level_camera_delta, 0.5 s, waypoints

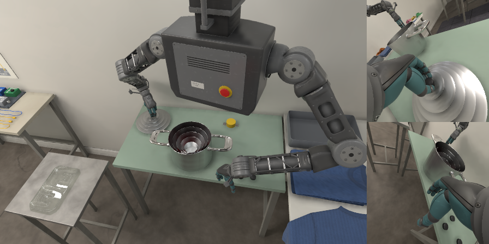R 89 1020 578, 10 99 -14, -55 17 82, 79, tips 15 0 124, 21 93 125, 4 94 126, -12 94 122. L -336 1091 1177, 1 100 -1, -53 2 85, 22, tips 17 -29 124, 24 -65 125, 5 -66 125, -10 -43 56. Base. Camera 1171, -8 71 70, 99 11 0

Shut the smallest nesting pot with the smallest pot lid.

R501500499500500500499t500500500i500500500m500500500r500500500 L508470488500498500485t496479493i499510497m500513495r499499499
